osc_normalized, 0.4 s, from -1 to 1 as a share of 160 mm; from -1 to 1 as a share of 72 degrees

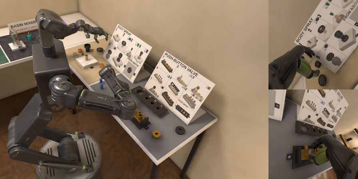R 402 -79 72, 1 0 -100, 96 -27 1, 21, tips 15 28 124, 24 63 126, 6 64 125, -10 43 56, -22 41 52. L 416 482 164, 31 22 -93, -95 4 -31, 56, tips 15 -11 124, 24 -82 125, 6 -83 125, -10 -40 66, -22 -39 60. Base. Camera 37 -1032 1037, 32 68 -66, 93 -36 8

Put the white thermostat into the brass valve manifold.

[-0.004, 0.000, -0.002, -0.001, -0.002, 0.000, 0.52, -0.002, -0.065, 0.013, 0.005, 0.037, 0.006, 0.000, 0.038, 0.008, 0.000, 0.000, 0.000, 0.000, 0.000, 0.000, 0.000, 0.000, 0.000, 0.000, 0.000, 0.000, -0.17, 0.000, 0.000, 0.000, 0.000, 0.000, 0.000, 0.000, 0.000, 0.000, 0.000, 0.000, 0.000, 0.000, 0.000, 0.000, 0.000, 0.000, 0.000]
